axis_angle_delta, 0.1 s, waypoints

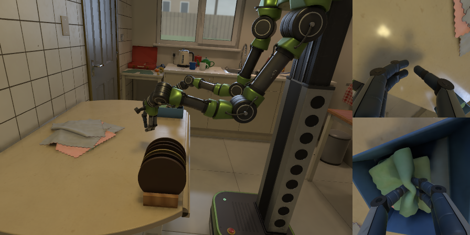R 588 -428 830, 24 -3 -97, -96 13 -24, 0, tips 0 -11 146, 12 6 148, -12 6 147. L 666 149 902, 15 -19 -97, 63 -74 24, 10, tips 0 14 146, 12 -13 147, -12 -13 147. Base. Camera 490 1120 1342, 4 -93 -36, -100 -6 6

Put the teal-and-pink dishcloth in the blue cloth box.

right position: -0.4 0.5 -0.1; rotation: 0.02 0.04 -1.00 4.5; thumb: 0.0 2.5 -1.4; index: 0.0 -2.2 -1.2; middle: 0.0 -1.9 -1.0
left position: -0.1 0.0 0.0; rotation: 0.25 -0.08 -0.97 0.4; gripper: 1.1; thumb: 0.0 0.1 0.0; index: 0.0 0.0 0.0; middle: 0.0 -0.1 0.0
base: 0.0 0.0 0.0
